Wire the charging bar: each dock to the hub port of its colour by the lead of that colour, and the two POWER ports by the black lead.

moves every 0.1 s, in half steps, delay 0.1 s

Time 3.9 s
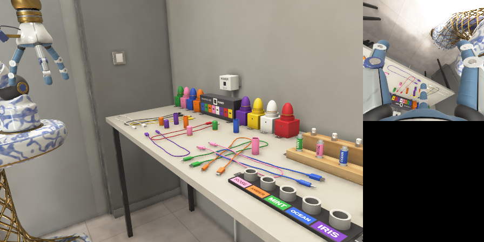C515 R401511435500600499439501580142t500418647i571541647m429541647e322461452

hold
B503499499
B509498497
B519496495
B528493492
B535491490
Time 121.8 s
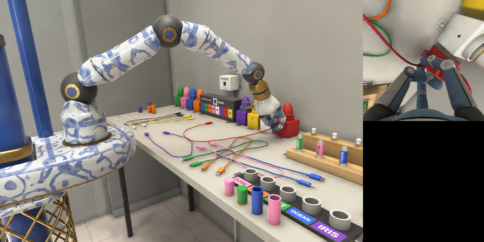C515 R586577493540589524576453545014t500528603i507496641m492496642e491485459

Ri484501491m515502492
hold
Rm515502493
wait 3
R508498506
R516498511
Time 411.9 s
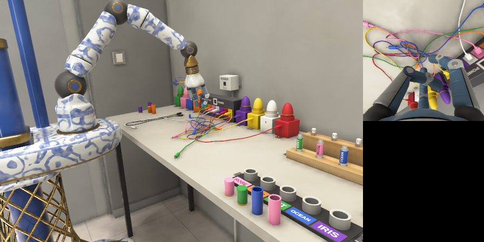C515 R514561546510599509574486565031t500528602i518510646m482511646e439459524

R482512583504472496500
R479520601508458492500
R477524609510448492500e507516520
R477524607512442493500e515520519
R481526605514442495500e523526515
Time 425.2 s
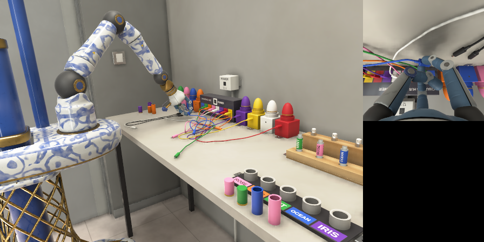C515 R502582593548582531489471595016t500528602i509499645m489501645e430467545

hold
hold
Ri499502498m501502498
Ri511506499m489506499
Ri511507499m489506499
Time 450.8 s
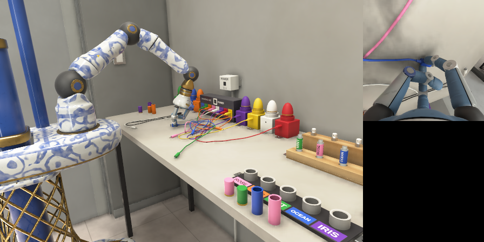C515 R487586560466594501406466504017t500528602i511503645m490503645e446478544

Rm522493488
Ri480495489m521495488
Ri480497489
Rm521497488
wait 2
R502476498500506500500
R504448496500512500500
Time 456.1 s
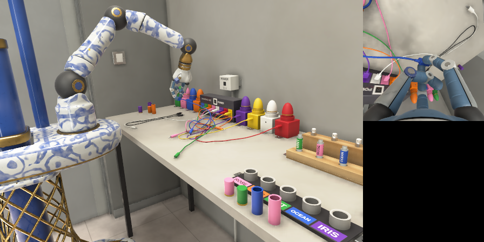C515 R491559568476594524435466567016t500528602i511500645m490500645e435464538

R469586529
R473586523500498500500
R475586517
R485572511500498498500
R494552504
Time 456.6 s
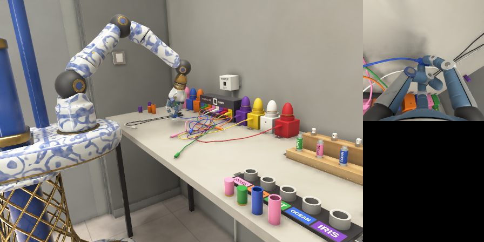C515 R484581574476594524433466566016t500528602i511500645m490500645e437472545

R500526500
hold
R500500498
hold
Ri499502497m502502497
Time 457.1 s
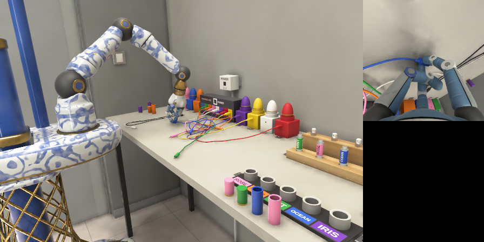C515 R484585574476594524433466566016t500528602i511500645m491500645e438473545

Ri511506499m489506499
Ri511507499
Ri511506498m489506498
Ri506506501m493506501
Ri500504503m499505503
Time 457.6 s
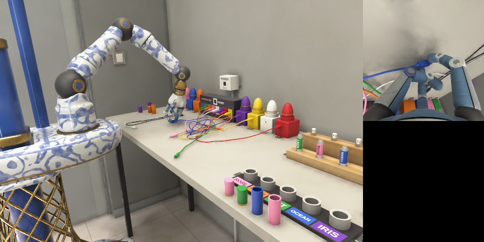C515 R484585574476594524433466566033t500528602i522507643m479507643e438473545

Ri497503503m502503503
Ri496501502m503501502
hold
Rm502500501
Ri499500500
Ri499500500
hold
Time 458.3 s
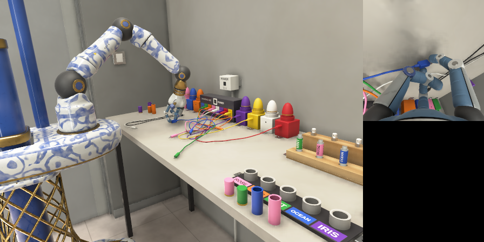C515 R484585574476594524433466566031t500528602i519510646m482510647e438473545

R500498500
R500488500
R500476500
R500468500
R500466500
R500478500
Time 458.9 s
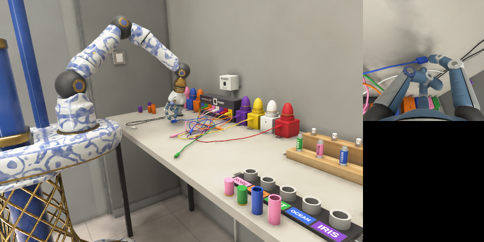C515 R484580574476594524433466566031t500528602i518510646m482510647e436470544

hold
R500498500
hold
Rt500496511i511506500m490506500
Rt500483529m489507500
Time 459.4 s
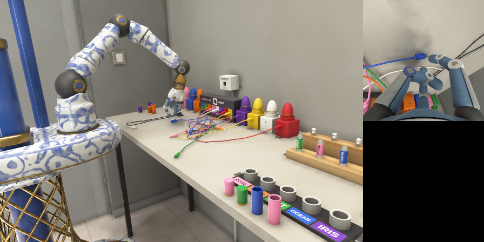C515 R484578574476594524433466566031t500528602i518510646m482510647e436470544

Rt500477533m490506500
Rt500480524i504503500
Rt500488512
Rt500495505
hold
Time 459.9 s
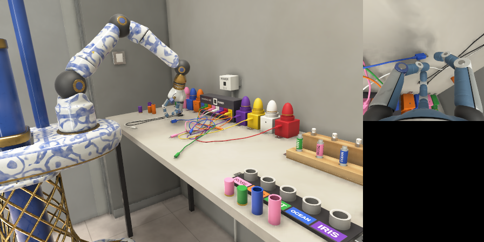C515 R484578574476594524433466566031t500504639i529517647m471517647e436470544

Rt500502497
Rt500503495
hold
Rt500502497
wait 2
R498506498500492500500
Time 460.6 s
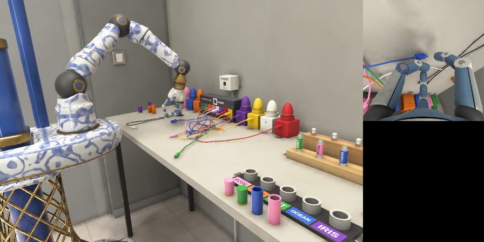C515 R484578574476594524433466566033t500506634i529517647m471517647e436470544

R498512496500482500500
R498516494500470500500
R498518492500464500500
R498516492500470502500
R498512494500480500500
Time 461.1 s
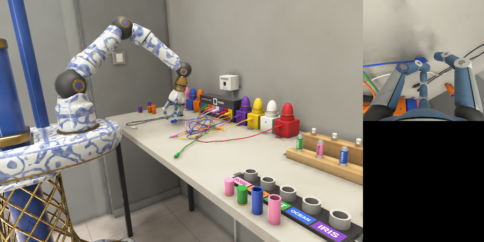C515 R484581572471594518420466550033t500507634i529517647m471517647e439473545

R498518496t500499501
R498524500500498500500
R502520502t500499501
R504514504t500500501
R502508504t500499501
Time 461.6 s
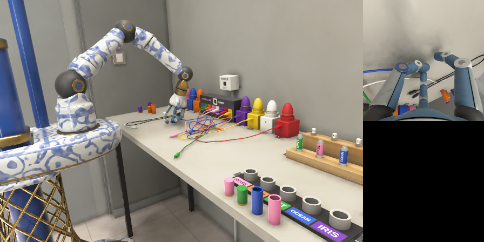C515 R484586572470594516417466545033t500506635i529517647m471517647e441476546

R502502506t500499502
R504500506t500500501
R504498506t500501498
R504498508
R506498508t500501498
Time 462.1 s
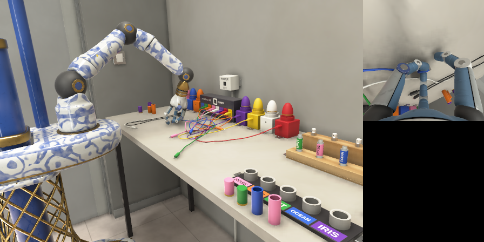C515 R484587573470594516417466545033t500506635i529517647m471517647e441477547

R506498510t500501499
R506498510
R506498510
R506500510
R506502510
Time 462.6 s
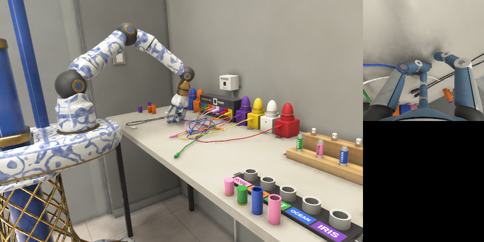C515 R486586576470594516417466545033t500507634i529517647m471517647e442479548

R506502510
R506502508
R504502506t500499501
R502502504
R502500504t500499501
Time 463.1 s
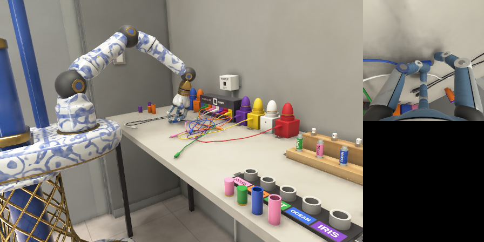C515 R487587578470594516418466545033t500507634i529517647m471517647e443481549

R502500502
Rt500499501
hold
Rt500499502
Rt500501499
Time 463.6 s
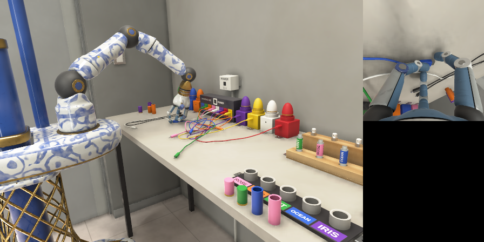C515 R487587579470594517417466545033t500506635i529517647m471517647e443481549

R498498500t500500496
R498496500t500495499
R500494500t500499497
Rt500502498
R500496500t500504499
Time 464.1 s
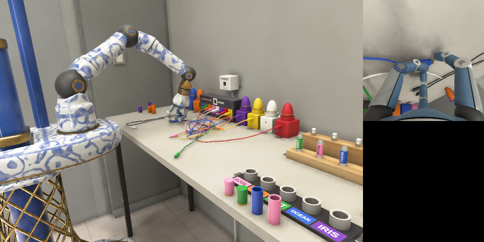C515 R487586579470594516417466545032t500505632i529517647m471517647e442480548

hold
Rt500501501
Rt500500501
Rt500499502
hold
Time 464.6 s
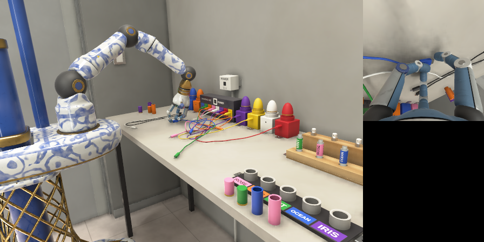C515 R487586579470594516417466545034t500507633i529517647m471517647e442480548

hold
Rt500509492i493496500m506496500
Rt500519481i489493500m511493500
Rt500519477i490494500
Rt500513480
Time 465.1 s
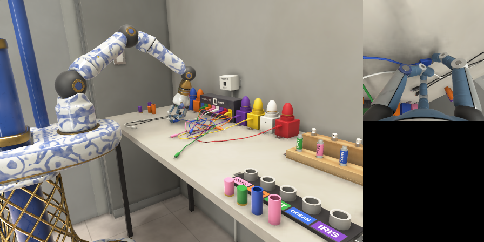C515 R487586579470594516417466545032t500520622i522513647m477513647e442480548

Rt500505485
Rm501500500
hold
hold
hold
hold
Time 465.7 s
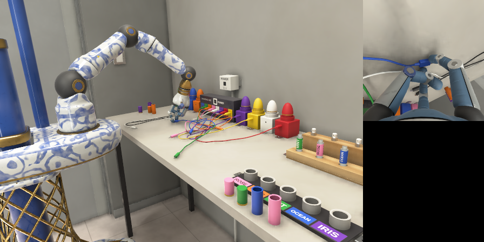C515 R487586579470594516417466545031t500528602i518511647m481511647e442480548

R502484500500490500500
R506468502500478500500
R506466504500458500500
R506472506500444500500
R506482504498454500500
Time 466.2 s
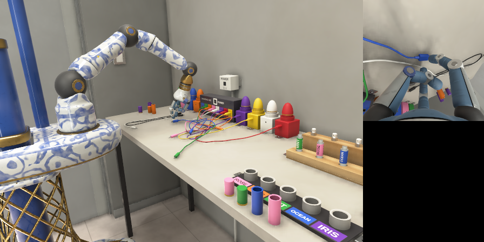C515 R488580579467594508408466521031t500528603i518510647m482511647e443481549

R506490502500474500500
R502496502500488502500
hold
R500500500500500500500
hold
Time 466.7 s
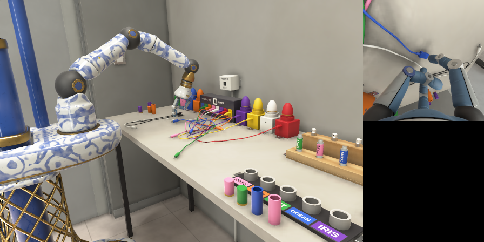C515 R489578580466594503406466509031t500528602i518510647m482511647e444483549

hold
R502508500
R502516500
R502524498500498500500
R500526498
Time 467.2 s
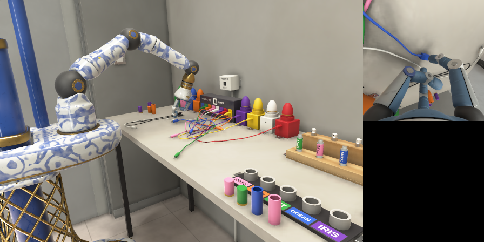C515 R489581579466594503406466509031t500528602i518510647m482511647e445484550

R500524500
R500520500
R500512500
R500506500
R500502500
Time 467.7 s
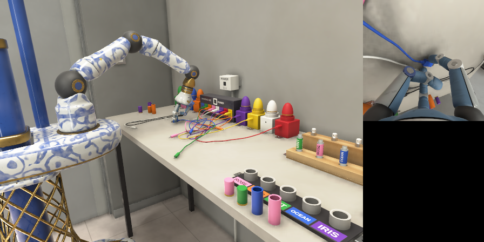C515 R489586579466594503406466508031t500528602i518510647m482511647e445487550

hold
hold
hold
R500502500
hold
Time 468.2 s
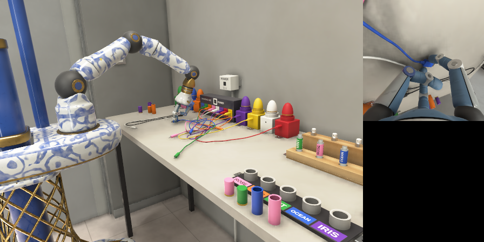C515 R489586579466594503406466508031t500528602i518510647m482511647e445487550

hold
hold
R500500498
R500502498
R500502500
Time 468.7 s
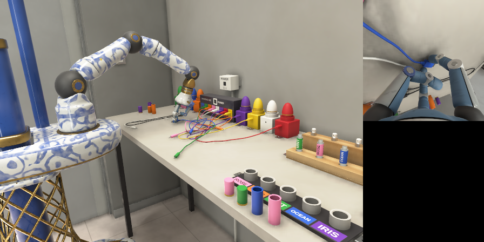C515 R490587579466594503406466508031t500528602i518510647m482511647e446487550

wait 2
Rm500499500
hold
R500498498500502500500
R500498498500504500500
R500498498
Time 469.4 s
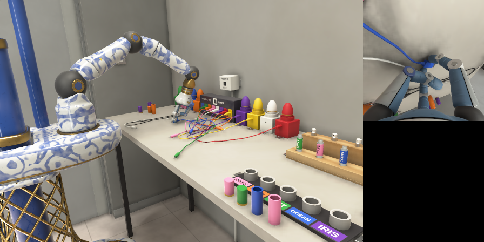C515 R490586579466594504406466509030t500528602i518510647m482510647e446487550

hold
Rm500501500
hold
Ri495497500m505498500
hold
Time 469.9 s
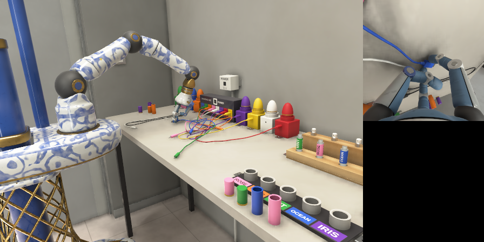C515 R490586579466594504407466510030t500528602i518510647m482510647e446487550

hold
hold
Ri497499499m504498499
Ri495498499m505497499
Ri494498498m506496498
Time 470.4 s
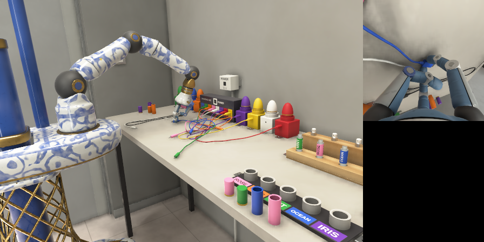C515 R489586579466594504407466510025t500528603i515508647m485508647e446487550

Ri493498498m507496497
Ri492499497m508496496
Ri492500496m508497495
hold
hold
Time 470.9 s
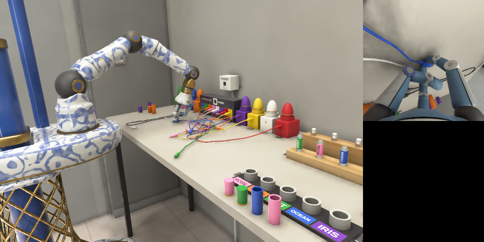C515 R489586579466594504407466510023t500528602i514507647m486506647e446487550

hold
Ri482490489m518492490
Ri480489487m520491488
Ri481491488
Ri481497490m519497490
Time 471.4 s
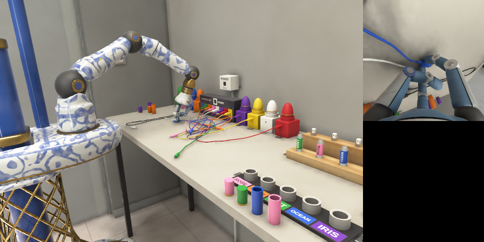C515 R489586579466594504407466510020t500528602i513501644m487501644e446487550

Ri481499491m518499491
hold
hold
hold
hold
R500484500
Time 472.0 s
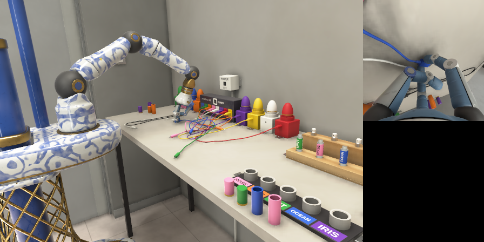C515 R489586579466594504407466510020t500528602i513501644m487500644e446487550

R500470500
R500468500
R500478500
R500488500
hold
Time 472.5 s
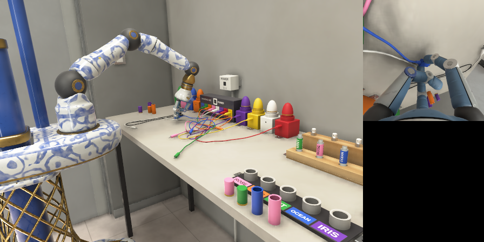C515 R490581579466594504406466510020t500528603i513501644m487500644e444484549

hold
hold
R496482498500506500500
R494464496500514500500
R496456500502532502500e491466480
